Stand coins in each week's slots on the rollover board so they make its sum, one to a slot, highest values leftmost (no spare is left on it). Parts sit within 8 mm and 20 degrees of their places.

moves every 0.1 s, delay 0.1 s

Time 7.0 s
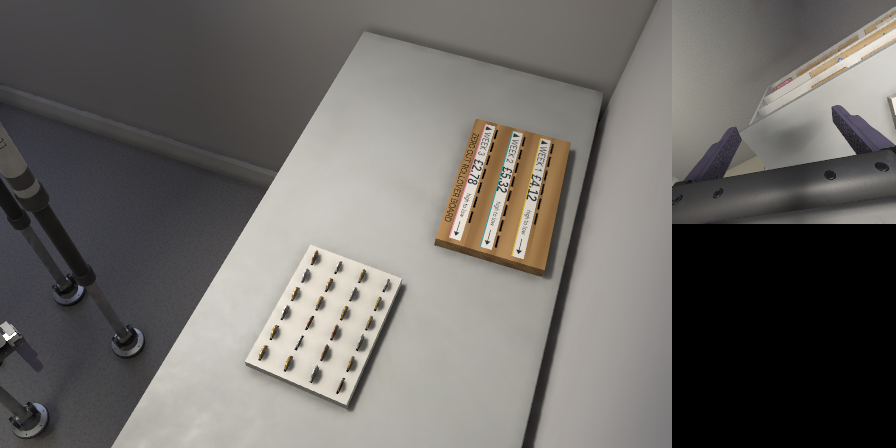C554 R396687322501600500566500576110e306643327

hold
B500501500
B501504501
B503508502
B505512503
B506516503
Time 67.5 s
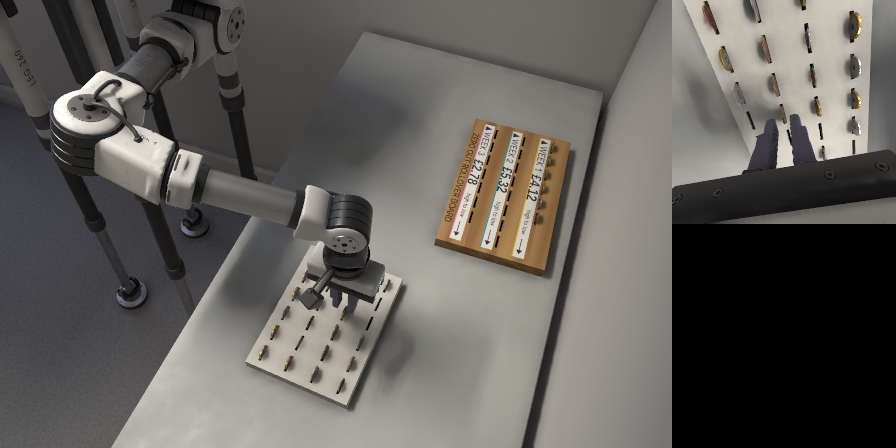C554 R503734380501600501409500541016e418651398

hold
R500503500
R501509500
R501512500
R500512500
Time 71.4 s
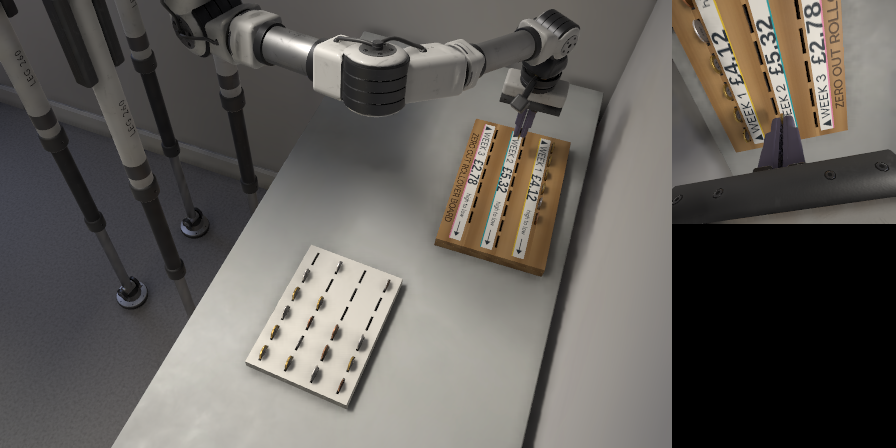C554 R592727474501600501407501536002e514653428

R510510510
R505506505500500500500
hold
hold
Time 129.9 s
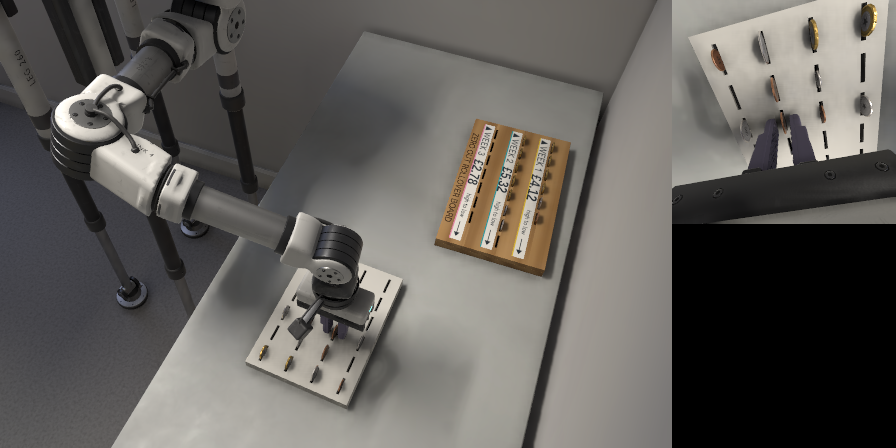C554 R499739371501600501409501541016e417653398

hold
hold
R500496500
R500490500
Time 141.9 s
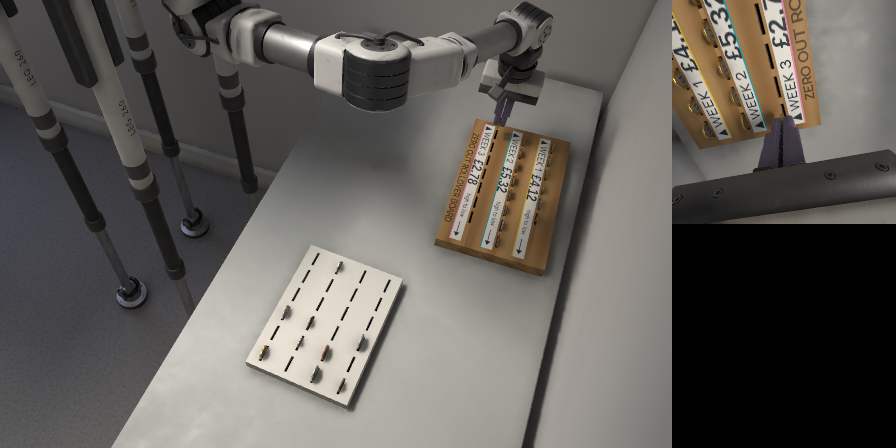C554 R583731484500600501406500535002e514651427

hold
hold
hold
R499506499
R499512499
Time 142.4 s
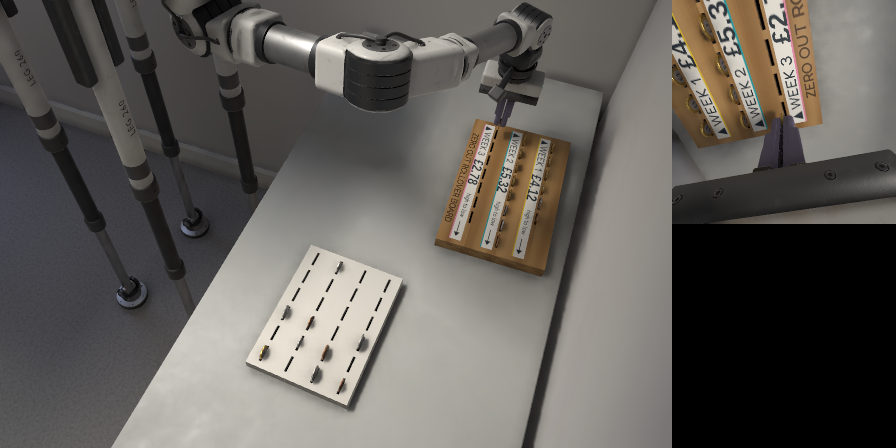C554 R583731484501600501406501535002e514652428

R499515499
R500513500
R500510501
R500508501
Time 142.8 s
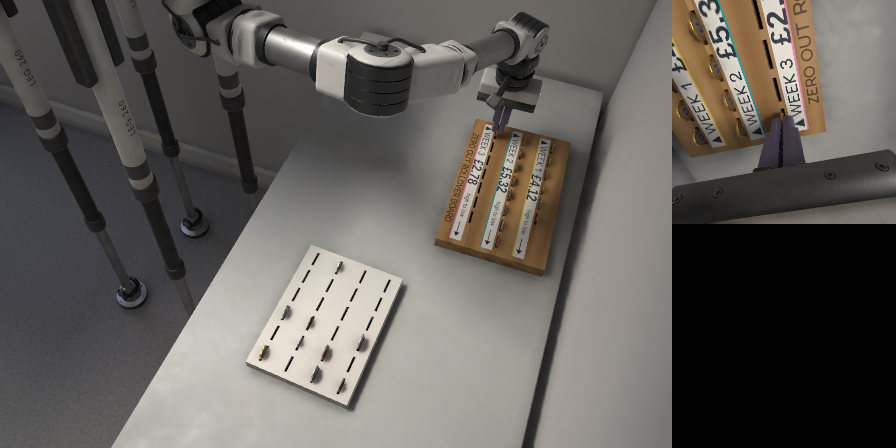C554 R583736484501600501406501535002e515654428

R500505500
hold
hold
R500500500500500500514
hold
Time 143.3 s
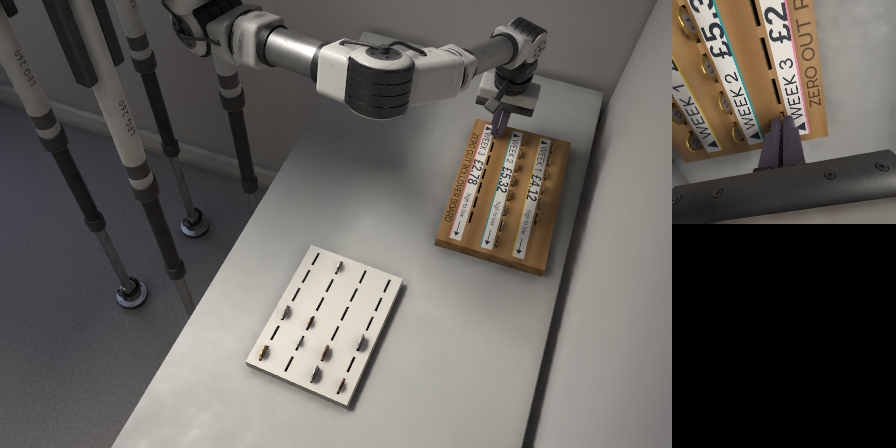C554 R583738484501600501406501535002e515656428

hold
hold
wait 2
R500499500
R500493500
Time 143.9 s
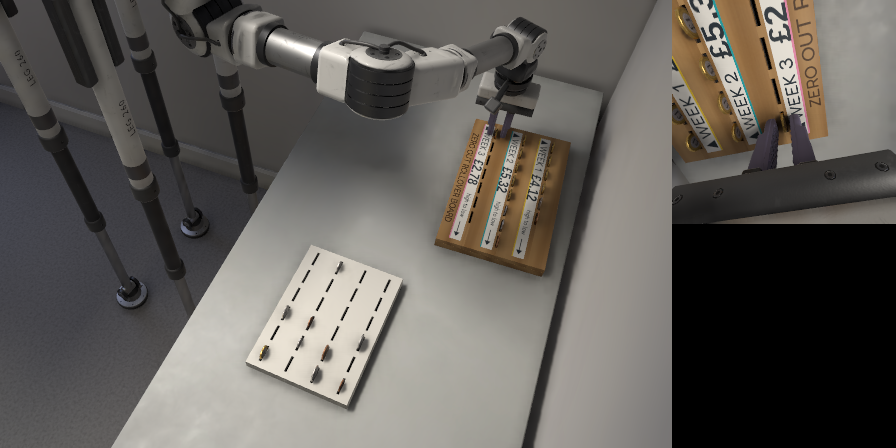C554 R583738484501600501406501535016e515656428

R499486499
R494477493
R487472486
R477472474
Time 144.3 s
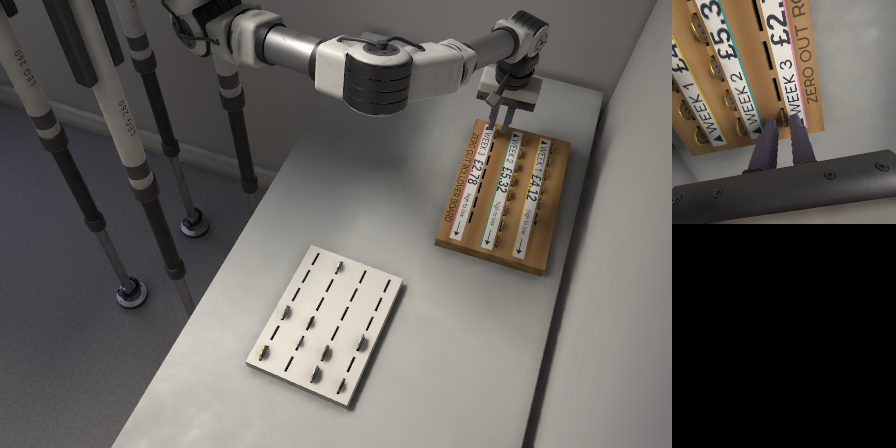C554 R582733483501600501406501535016e513653427

R467476464500501500500
R459482455
R455486451
R453490449
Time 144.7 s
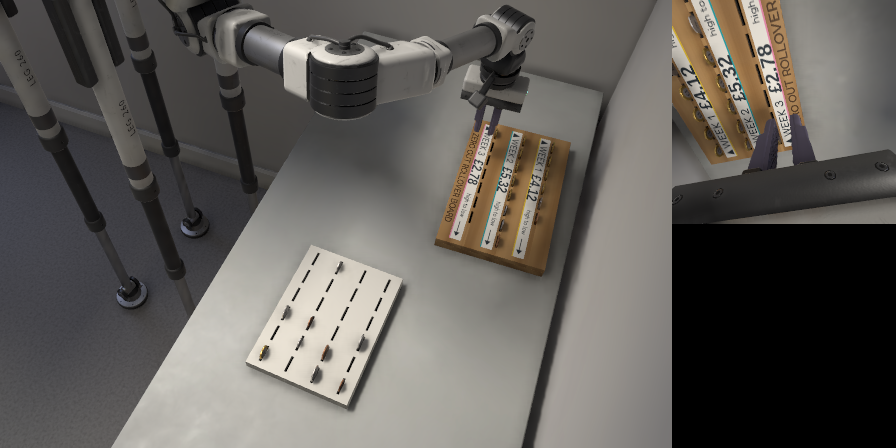C554 R570723469502600501407501536016e499644415

R453492448500501501500e439492469
R452495448
R452497447
R452499448
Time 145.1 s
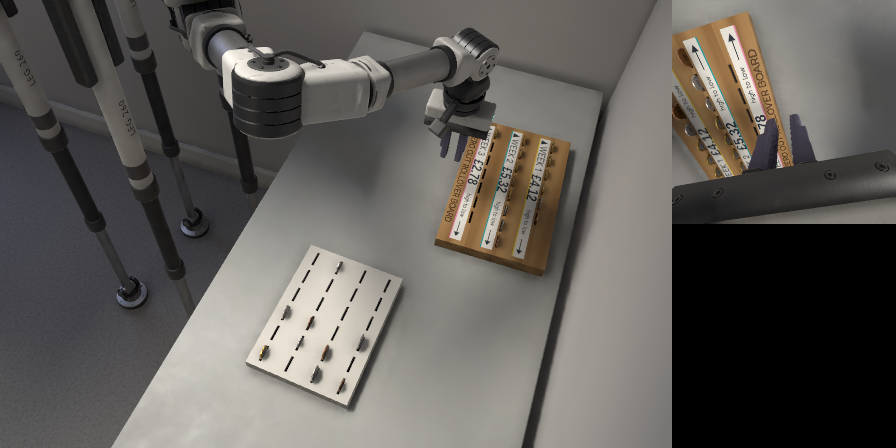C554 R553720451501600501407501537016e474640402

R452500448500501500500
R453501448
R453502448500501501500
R452503448e441504502
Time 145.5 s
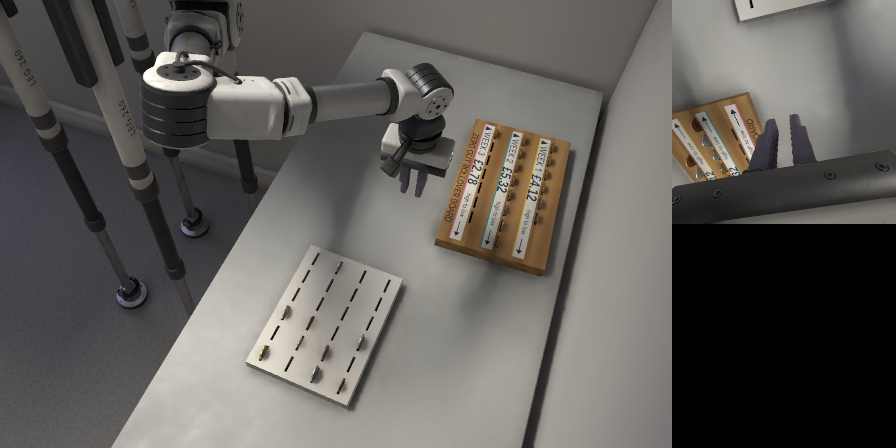C554 R533720430502600501407501538016e447638398

R452504449500501501500e442507505
R452505449
R453506448
R453508448
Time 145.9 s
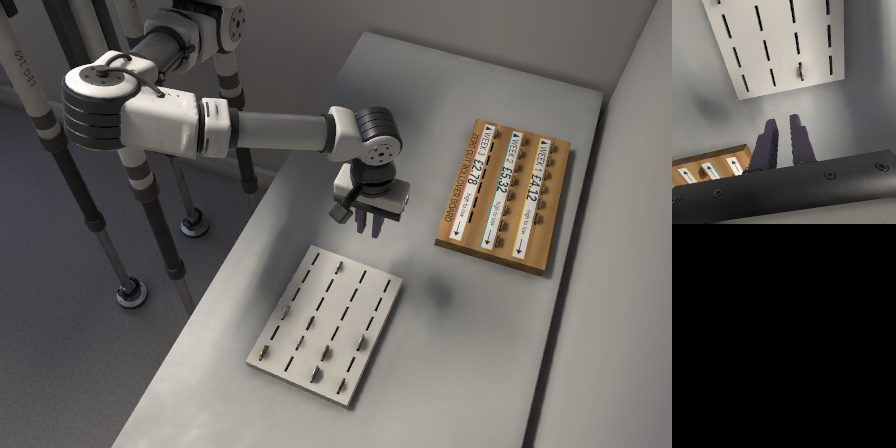C554 R511721406501600501408500539016e423641400

R453509449500501500500
R452510450
R453511450500501501500
R456513453500501501500
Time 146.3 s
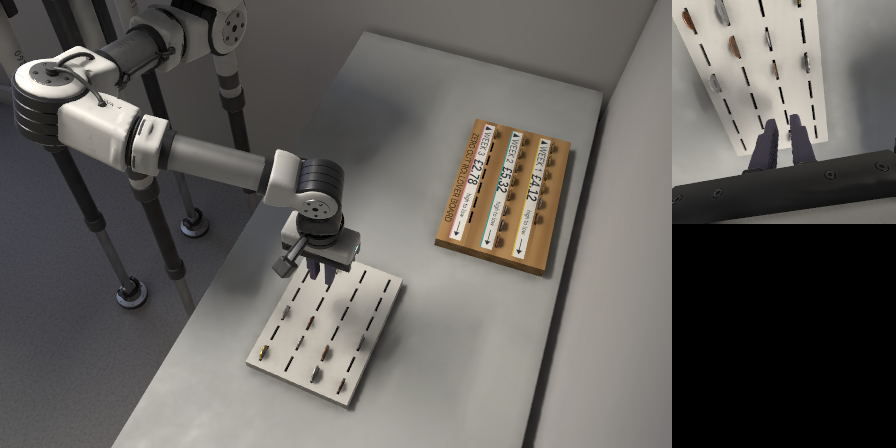C554 R494724388501600501408501539016e406644405

R461514457
R468514465499501500500
R475514473
R483513482
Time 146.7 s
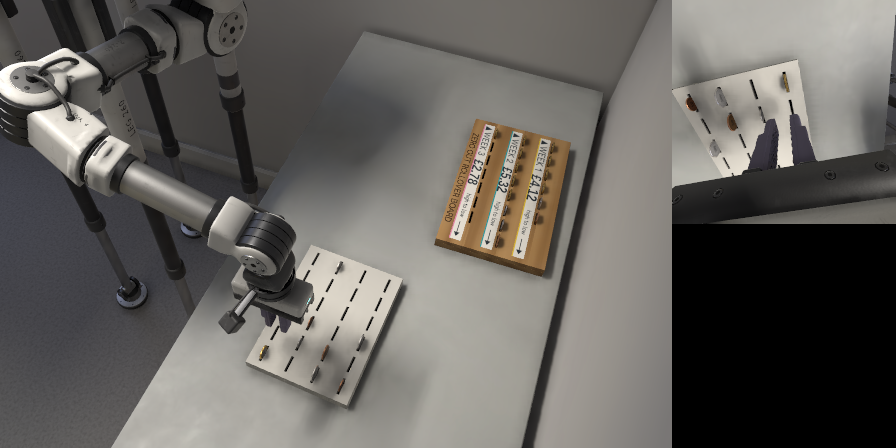C554 R475730367501600501409500540016e398648408

R490510489
R496506495
hold
R500500500
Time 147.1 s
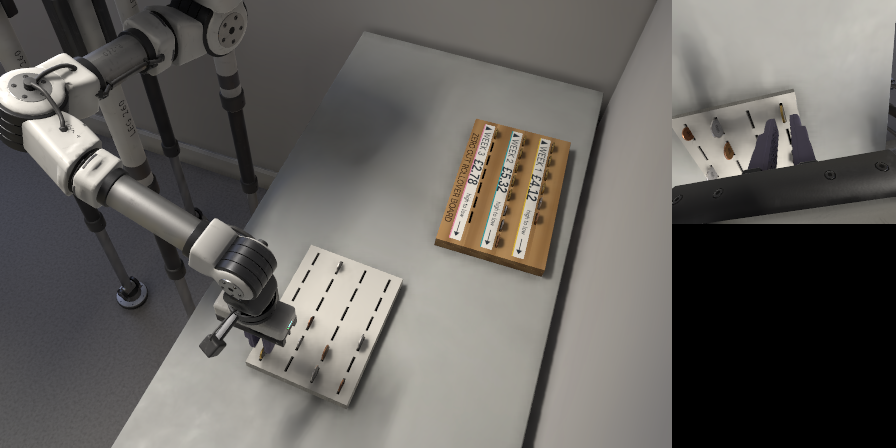C554 R470734362501600501409501541016e396651408

hold
R500501500
R500505500
R501510499e500509498
R501511499
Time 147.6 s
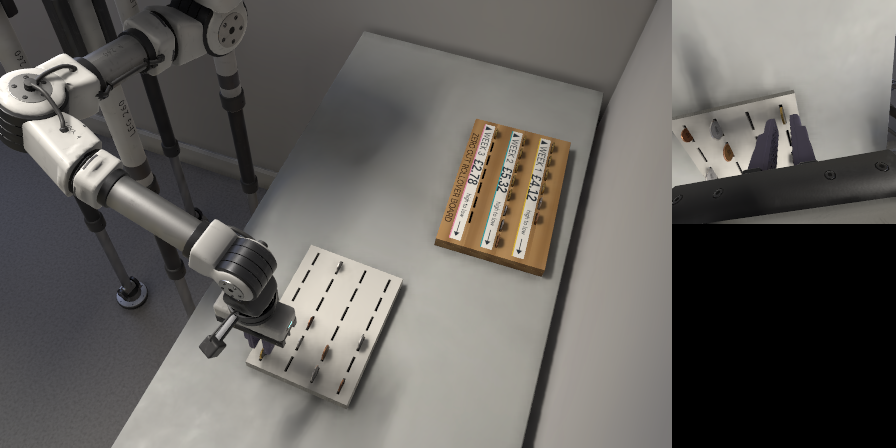C554 R470735362501600500409501541016e396652408

R500510500
R500506500
hold
R500500500500501500500
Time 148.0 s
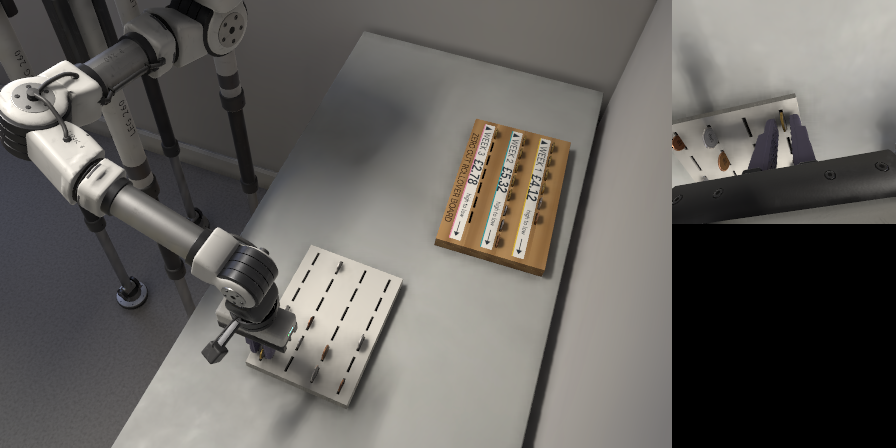C554 R470739362501600501409500541016e396655408

R500500500
hold
R500500500500500500484
hold
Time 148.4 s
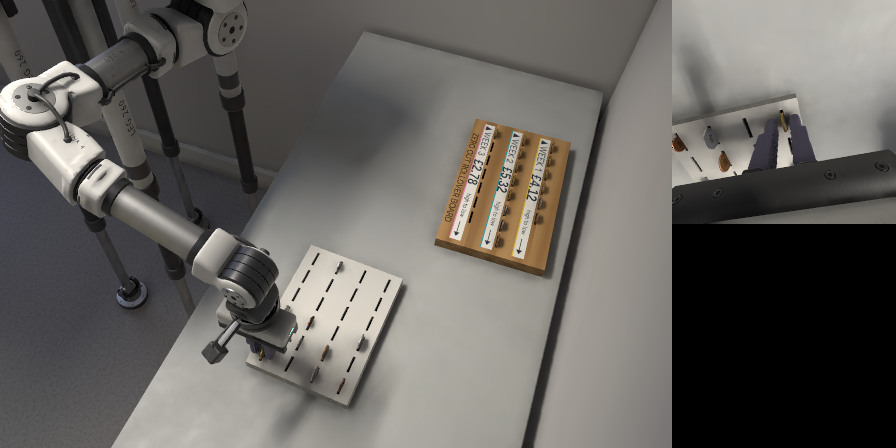C554 R470739362501600501409500541016e397654408

hold
hold
R500498500
R500493500
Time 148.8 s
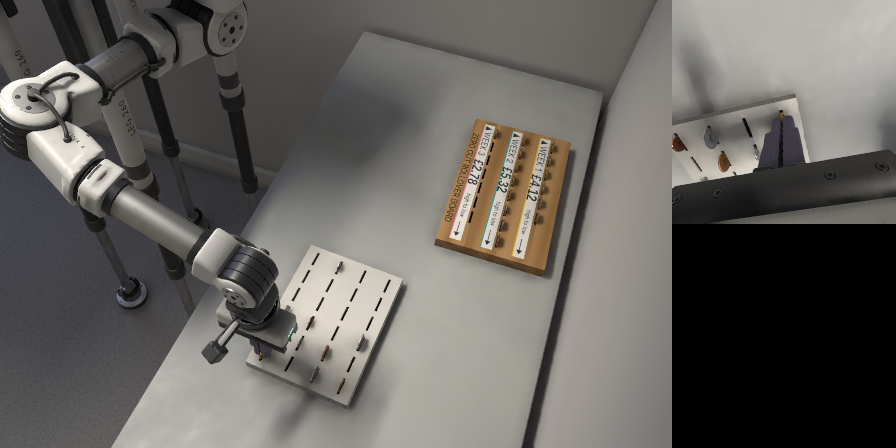C554 R470739362501600501409500541002e397654408

R501486501
R506478506
R514473514
R525473526500499500500
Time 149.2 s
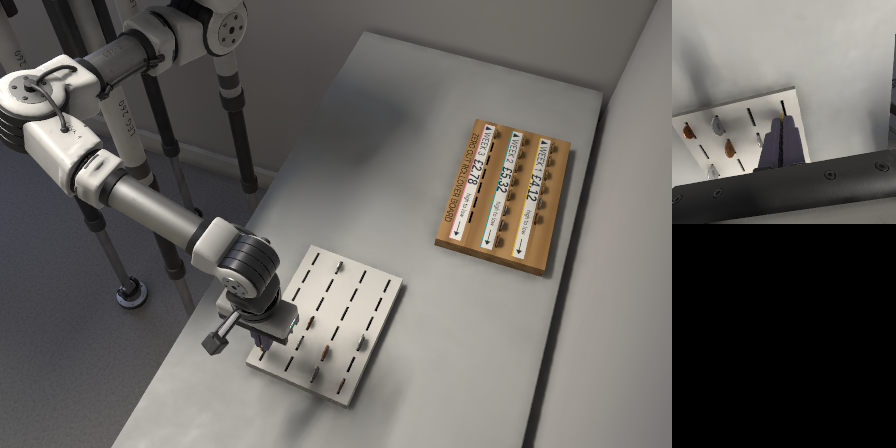C554 R472732363501600500409500542002e396652408

R534476535
R541481542
R544485545500499500500
R545489546
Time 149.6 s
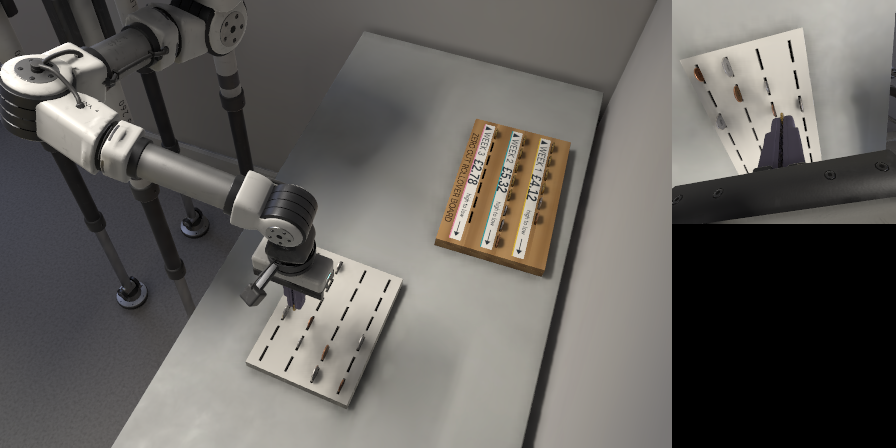C554 R484724376501600500409500541002e401644407

R545491546
R546494547501499500500e536497486
R546496547
R546497547
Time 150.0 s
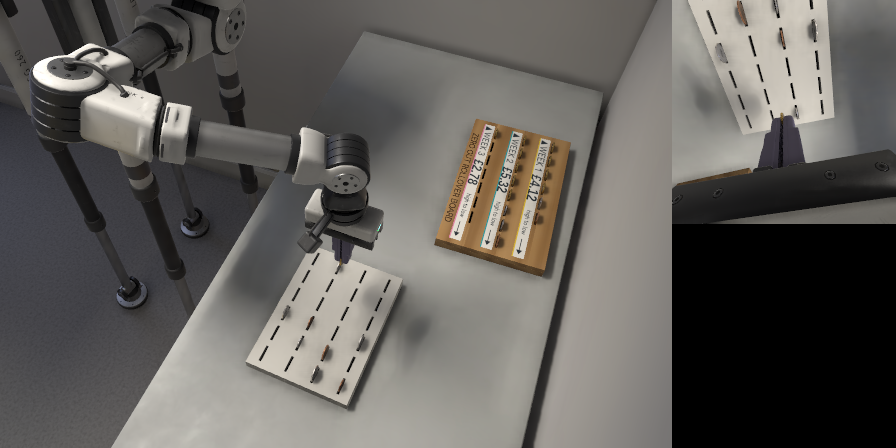C554 R505720397500600501408500539002e415640402

R545497547500499499500
R545499548
R546500548
R546501547500499500500
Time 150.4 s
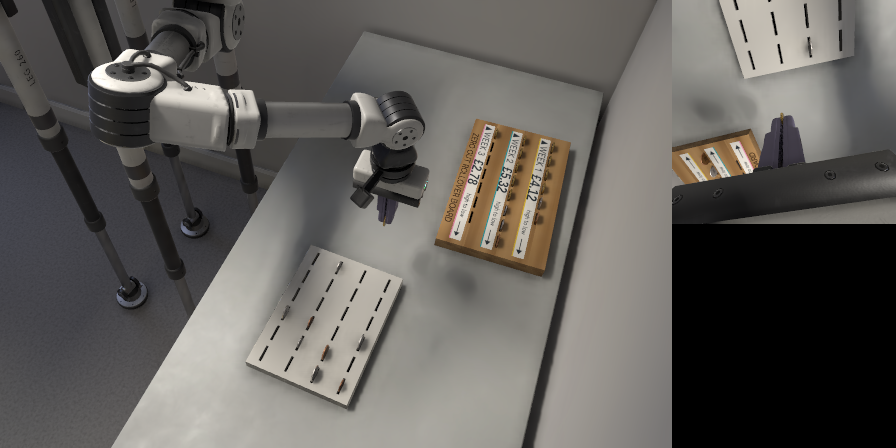C554 R523719417501600501408500538002e434638398

R546502547
R545503547
R545504547e559508509
R545505547500499499500
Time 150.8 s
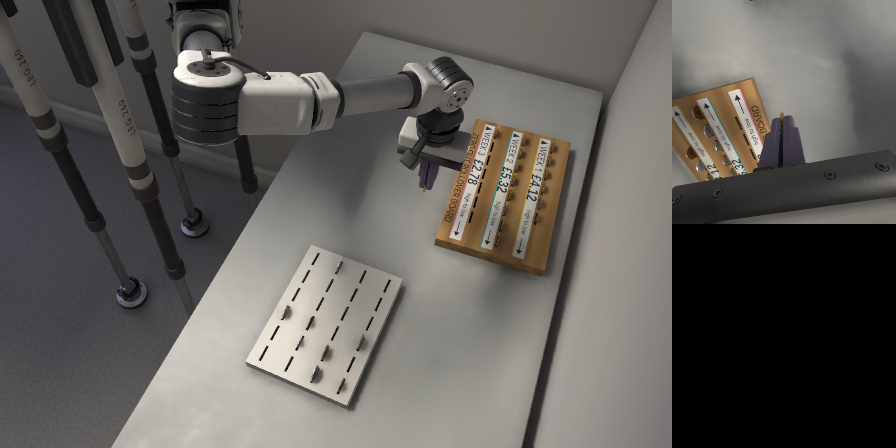C554 R540720434500600501407500538002e459638399

R545506547
R545507547
R545509547
R543511545501499500500
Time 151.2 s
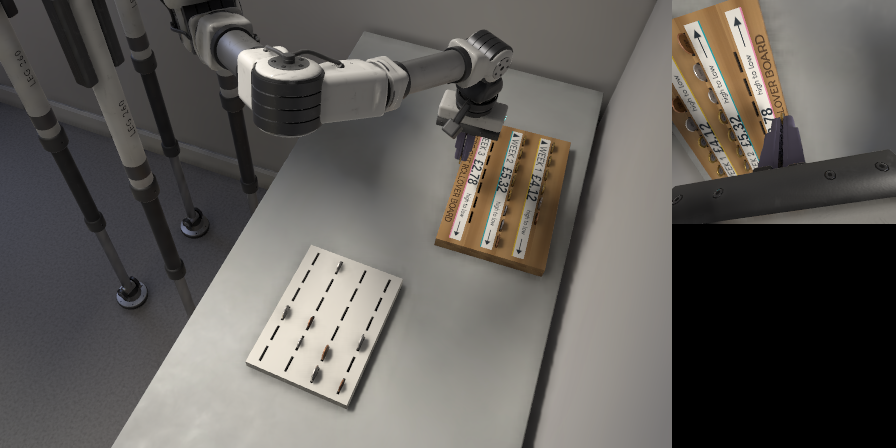C554 R560723455500600501407500537002e484642406

R539513541
R533514534500499499500
R526513527
R517512518
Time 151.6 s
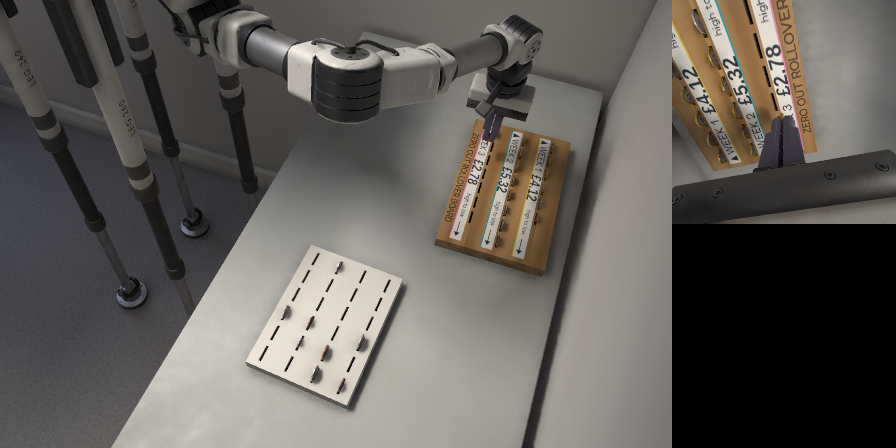C554 R574727470500600501407500536002e503647418

R510510511
R505506504
hold
R500500500
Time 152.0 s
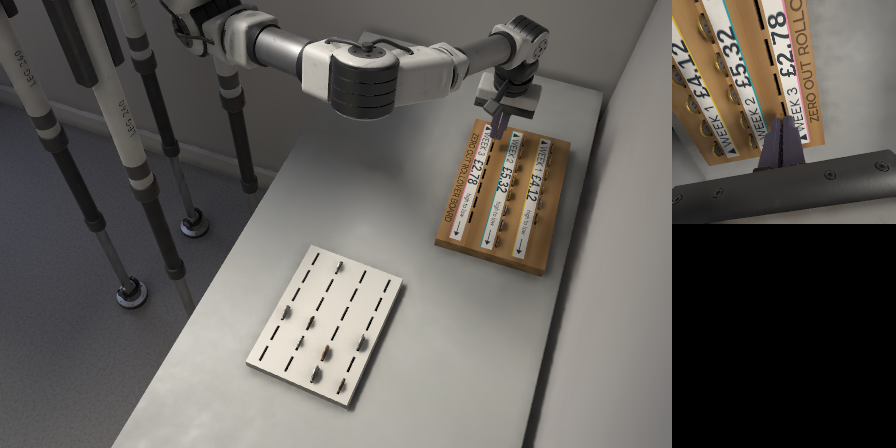C554 R580731475501600501407501535002e509650422

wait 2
R499506500
R499512500
R499514500
R500512499
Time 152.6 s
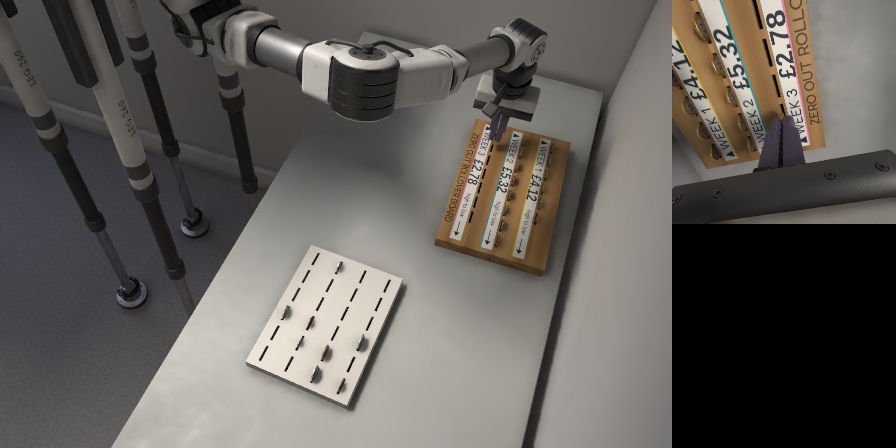C554 R579734475501600501407501535002e509652422

R500510499
R500508500
R500505500
R500502500
